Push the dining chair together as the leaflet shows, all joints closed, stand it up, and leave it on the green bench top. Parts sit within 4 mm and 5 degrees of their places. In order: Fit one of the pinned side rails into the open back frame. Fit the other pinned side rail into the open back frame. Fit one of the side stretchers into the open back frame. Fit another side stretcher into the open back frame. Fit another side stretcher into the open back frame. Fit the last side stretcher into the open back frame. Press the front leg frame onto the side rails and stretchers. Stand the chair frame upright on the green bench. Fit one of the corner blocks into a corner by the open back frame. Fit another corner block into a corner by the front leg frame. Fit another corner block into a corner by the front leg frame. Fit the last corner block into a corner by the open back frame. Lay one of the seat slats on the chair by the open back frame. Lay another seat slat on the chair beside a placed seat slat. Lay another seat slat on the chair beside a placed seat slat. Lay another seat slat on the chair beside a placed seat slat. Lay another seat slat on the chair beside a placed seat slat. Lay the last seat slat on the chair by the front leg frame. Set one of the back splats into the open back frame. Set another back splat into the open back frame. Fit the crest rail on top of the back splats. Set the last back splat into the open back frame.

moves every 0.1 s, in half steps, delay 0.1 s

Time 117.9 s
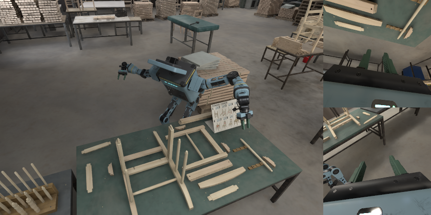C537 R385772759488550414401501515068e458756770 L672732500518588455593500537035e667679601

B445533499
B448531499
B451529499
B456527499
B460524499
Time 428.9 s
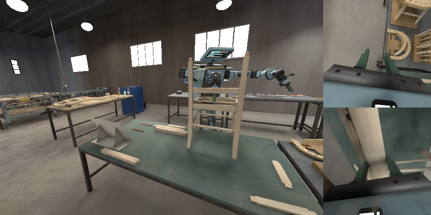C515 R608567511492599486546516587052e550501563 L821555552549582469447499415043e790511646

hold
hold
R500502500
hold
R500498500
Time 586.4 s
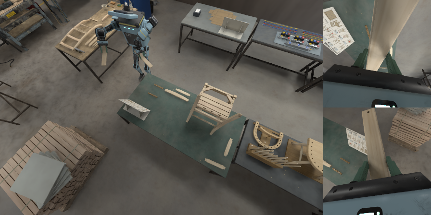C566 R308774569499572431402485486051e279772665 L421816587524592469579500561052e468727638

B494517535
B491521544
B490524551
B489527558
B487530565
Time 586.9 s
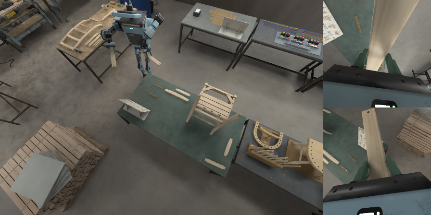C566 R343774560510572432406485471051e301772649 L452816595528592473569501573052e492727654

B486533571
B485534574
B484536578
B484537579
B484537580
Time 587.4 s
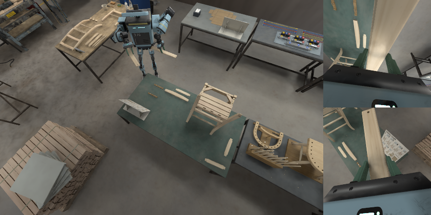C566 R407774558528572437417485446051e344772632 L502817621534592481546501589052e525727690

B484536579
B484536579
B485535576
B486534572
B487531566
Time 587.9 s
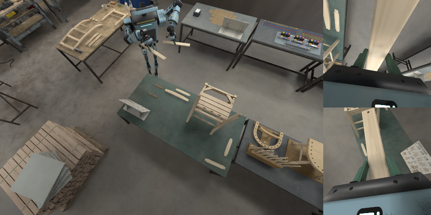C566 R472773575545572447436485425051e389772627 L545817662538592492519501598052e547727734

B488528561
B490525554
B492521546
B493517537
B495513528
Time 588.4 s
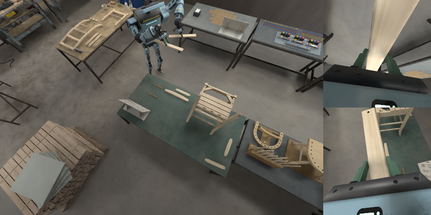C566 R514773597554572458453485413051e420772631 L568817698539592500499501600052e554727766

B497509518
B499504509
B501501502
B506501499
B512502499
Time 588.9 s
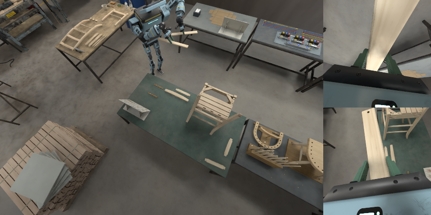C566 R523773603556572460457485411051e426772632 L572816707539592502494501600052e556727771

B518504499
B523505499
B529506498
B534506497
B539507497
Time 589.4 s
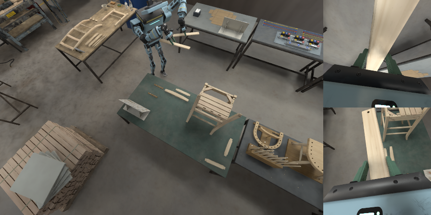C566 R530773594556572460456485411051e435772623 L580816697539592501495501600052e565727761

B544508497
B549509496
B553510496
B556511496
B560511495
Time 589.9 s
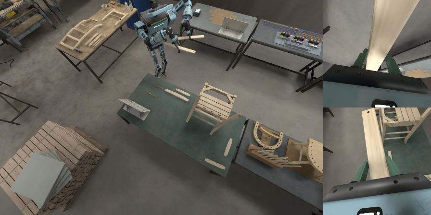C566 R547773575556572459455485412051e452772603 L598816677539592501496501600052e585727740

B563511495
B566512495
B568513495
B570513494
B572513494
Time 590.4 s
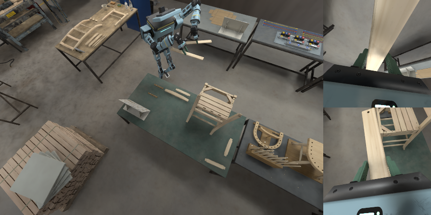C566 R568774547555572458453485413051e475772577 L621816648539592500498501600052e610727711

B573513495
B573513495
B574513494
B573514494
B572514494
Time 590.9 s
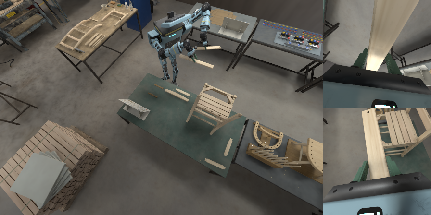C566 R592773516554572457452485414051e499772548 L647816616539592499500501600052e637727679

B572513495
B570512495
B568512495
B565512495
B563512495
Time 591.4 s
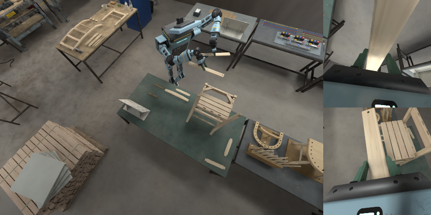C566 R614774485553572456450485415051e522772520 L672817584539592499502501600052e663727648

B559511495
B555510496
B551509496
B548509496
B543508496
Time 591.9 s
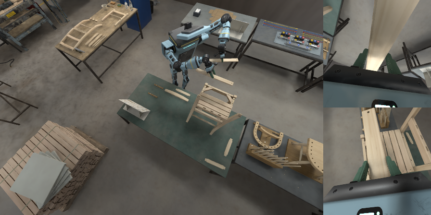C566 R632774461552572455448485416051e539772497 L690816559539592498504501600052e682727623

B538507497
B533506498
B528505498
B522504498
B516503499
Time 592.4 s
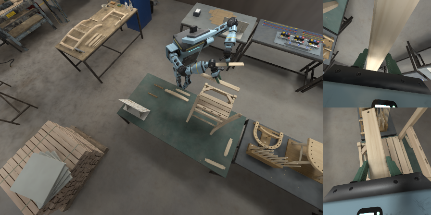C566 R642774445552572455448485416051e549772484 L702817543539592498505501600052e693727609

B511502499
B505501500
B502501500
hold
B502500500
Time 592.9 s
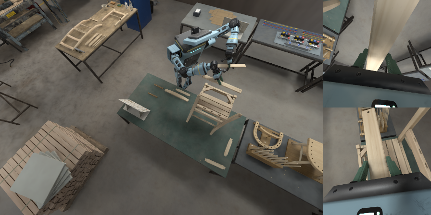C566 R644773442552572454447485416051e551772482 L704816540539592498505501600052e695727606

B503500500
B504501499
B505501499
B506501500
B507501500
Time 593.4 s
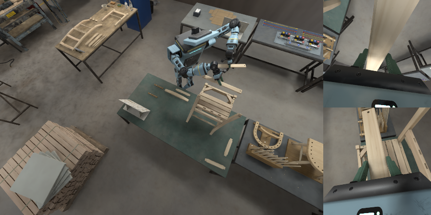C566 R645774441552572454447485416051e552772480 L705817538539592497505501600052e696727605

B507502499
B508502499
B508502500
B509501500
B509501499
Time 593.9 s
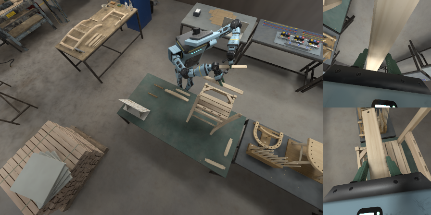C566 R648774437552572454447485416051e555772477 L708817535539592497505501600052e699727601

B510502499
B510502499
B510502499
B511502499
B511502499
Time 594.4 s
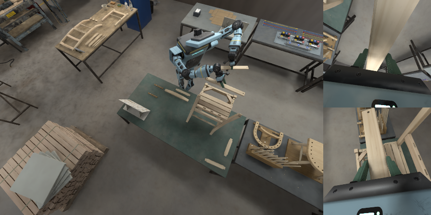C566 R651774433552572454447485417051e558772473 L711817530539592497505501600052e703727596

B511502499
B510502499
B510502500
B510502500
B510502499
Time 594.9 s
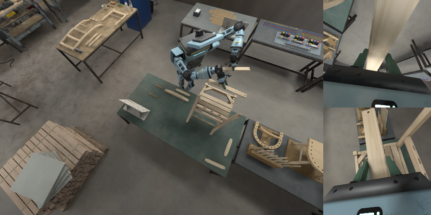C566 R654773428551572454447485417051e561772468 L715816525539592497506501600052e706727591

B510502499
B510502499
B509501499
B508501499
B507501500
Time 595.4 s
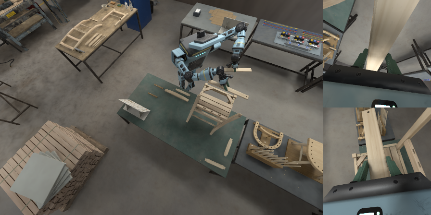C566 R657774424551572454446485417051e564772464 L718817520539592497506501600052e709727587

B506502500
B506501500
B505501499
B504501499
B503501500
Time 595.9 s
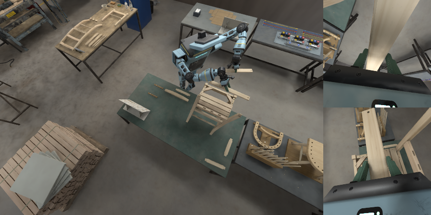C566 R658774421551572454446485417051e565772462 L720817518539592497506501600052e711727584

B502500500
L500498502 B502500500
hold
hold
hold
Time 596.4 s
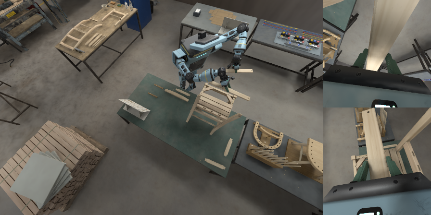C566 R659774420551572454446485417051e566772461 L720816517539592497506501600052e712727584

hold
hold
hold
hold
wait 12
R499526512
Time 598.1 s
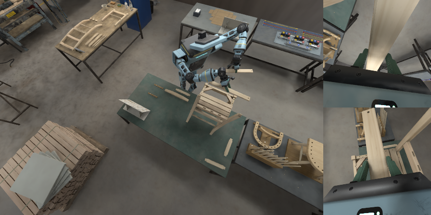C566 R659774420551572454446485417051e566772461 L720816517539592497506501600052e712727584

R498556526
R499576533500498500500
R500576537
R500582543
R500588543500498500500
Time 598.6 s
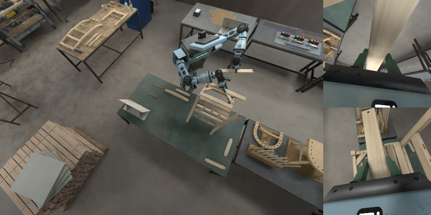C566 R659792429552572454447485417051e561785459 L720816517539592497506501600052e712727584

R501592541
R499594539
R500596537502498500500
R499596531
R499594522500498500500
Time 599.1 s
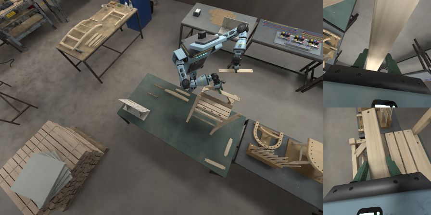C566 R659818439552572455448485416051e556800460 L720816517539592497506501600052e712727584

R499588514500498500500
R498574508
R500554502
R500528500
hold
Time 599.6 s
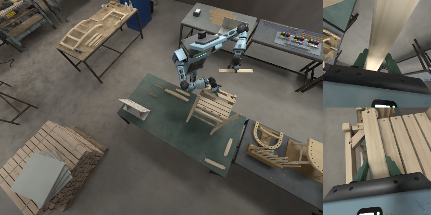C566 R659835441553572455449485415051e554809462 L720816517539592497506501600052e712727584

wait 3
R500502500
R498506502
R498510502
R498510502
R498510500
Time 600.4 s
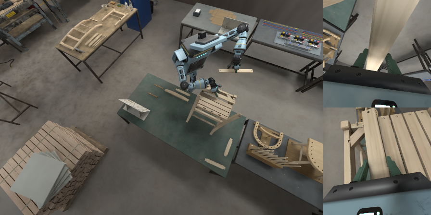C566 R659837441553572455449485415051e554810462 L720816517539592497506501600052e712727584

R500510500
R500510500
R500510500
R500508500
R500506500
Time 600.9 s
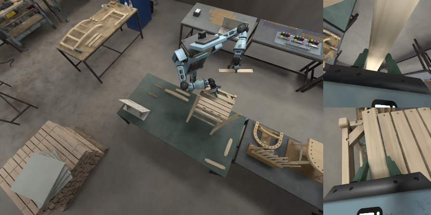C566 R659840441553572455449485415051e553811462 L720816517539592497506501600052e712727584

R500506502
R500508502
hold
R498502500
hold
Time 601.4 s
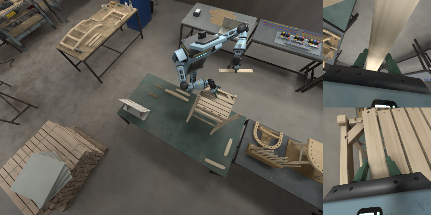C566 R659841441553572455449485415051e553812463 L720816517539592497506501600052e712727584

hold
R500498500
R500500500500500502510
R500498500500500502509
R500498500500500500500
hold
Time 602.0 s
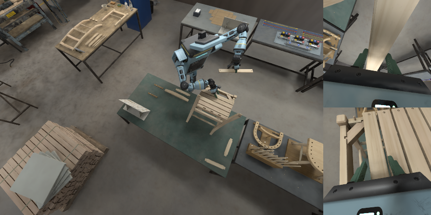C566 R659841441552573455449485415060e553812463 L720816517539592497506501600052e712727584

hold
hold
R500490500
R500472502
R500466502
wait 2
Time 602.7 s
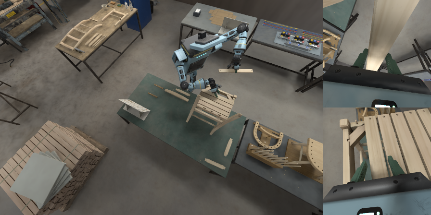C566 R658837441552572455449485415060e554809462 L720816517539592497506501600052e712727584

hold
R500480500 L525498516498496502500e528524531
R500460500 L550500532493494503500e555552566
R502450500 L568502544491490502500e556560580
R502458502 L573506547491488502500e540552577
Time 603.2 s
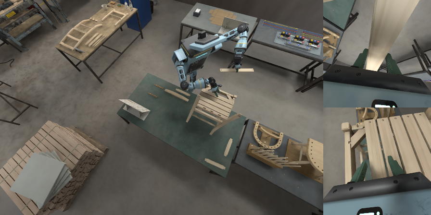C566 R658831441552572455449485415060e554806461 L727816521538592495503504600052e720735595

R500472500 L578504546491486502500e528546574
L580504545491484502500
R498502500 L586510546494484501500
L588512547494484501500
L590512547494484499500
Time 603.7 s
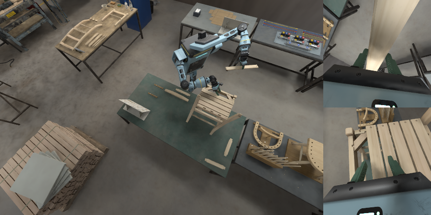C566 R658827441552573455449485415060e555804460 L749819533537593493489511599052e727748613

L592512548494484499500
R500500500 L590514547496482499500
L592514546496482499500
L591514543498484498500
L593516544498484498500
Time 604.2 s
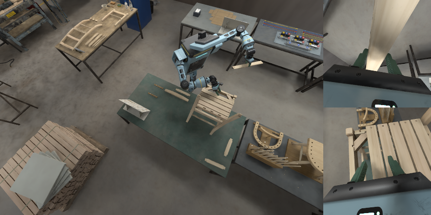C566 R658827441552573455449485415060e555804461 L774822546538592495474516595052e729758621

L589516541501482496500
L587516540503482497500
L584512537503484497500
L580512537502486498500
L573510533503488497500
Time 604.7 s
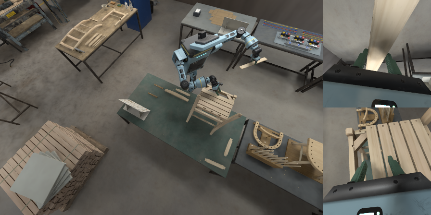C566 R658827441552573455449485415060e555804461 L798827557539592502460515590052e731761615

L564508527503490497500
L538504515
hold
hold
hold
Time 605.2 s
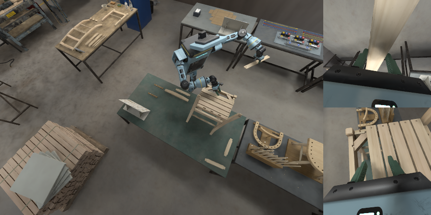C566 R659827441552573455449485415060e555804461 L809829561540591505455514588052e732761611

hold
hold
B499499498
B496498491
B490495481
B485493471
